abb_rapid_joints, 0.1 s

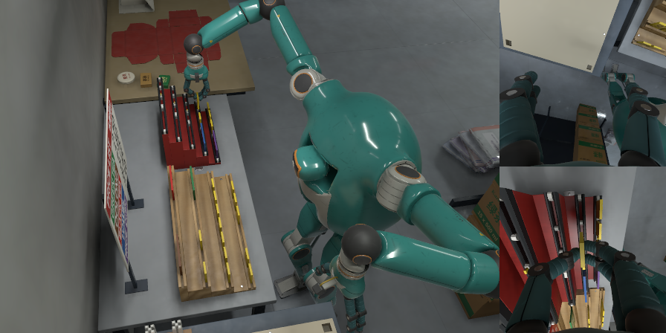R joints 55 119 -71 101 -68 65 10, 294 -593 952, -1 -1 -100, -97 25 1, 1, tips 0 -10 144, 12 8 146, -12 8 146. L joints 116 107 -82 113 -64 104 -58, 332 407 1155, 1 0 -100, 0 -100 0, 126, tips 0 75 145, 12 -74 147, -12 -74 147. Torso joints 476. Base. Camera 717 689 2083, -30 -58 -76, -90 42 4
T_ROB_R: MoveAbsJ [54.9,118.8,-70.7,101.0,-68.0,65.1,9.6], vmax, fine, tool0;
T_ROB_R: g_MoveTo 0.6;
T_ROB_R: Set_thumb [0.0,-9.9,144.2];
T_ROB_R: Set_index [11.5,7.9,145.8];
T_ROB_R: Set_middle [-11.5,7.7,145.8];
T_ROB_L: MoveAbsJ [116.4,107.4,-81.8,112.7,-64.5,104.3,-57.5], vmax, fine, tool0;
T_ROB_L: g_MoveTo 126.1;
T_ROB_L: Set_thumb [0.0,75.1,145.4];
T_ROB_L: Set_index [11.5,-74.1,146.5];
T_ROB_L: Set_middle [-11.5,-74.1,146.5];
Set_torso [476.3];
Set_base [0.0,0.0,0.0];

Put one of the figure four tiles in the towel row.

T_ROB_R: MoveAbsJ [52.7,116.8,-72.5,100.5,-69.2,60.9,9.6], vmax, fine, tool0;
T_ROB_R: g_MoveTo 0.0;
T_ROB_R: Set_thumb [0.0,5.0,136.7];
T_ROB_R: Set_index [11.5,-3.3,140.9];
T_ROB_R: Set_middle [-11.5,-3.9,140.2];
T_ROB_L: MoveAbsJ [116.4,107.5,-81.8,112.7,-64.4,104.3,-57.5], vmax, fine, tool0;
Set_base [-0.2,0.0,0.0];
